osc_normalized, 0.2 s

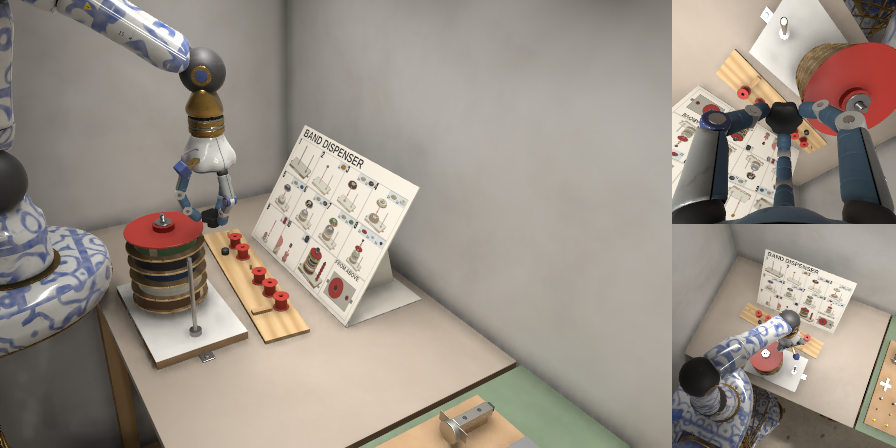R 386 -162 219, 0 -1 -100, -21 98 -1, 38, tips 0 -27 147, 24 14 146, -22 13 146. Base. Camera 64 -1043 676, 49 74 -46, 84 -54 4

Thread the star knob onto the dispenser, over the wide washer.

[-0.148, 0.182, 0.147, 0.005, -0.004, 0.323, 0.68, 0.000, 0.000, 0.000, 0.000, 0.000, 0.000, 0.000, 0.000, 0.000, 0.000, 0.000, 0.000]
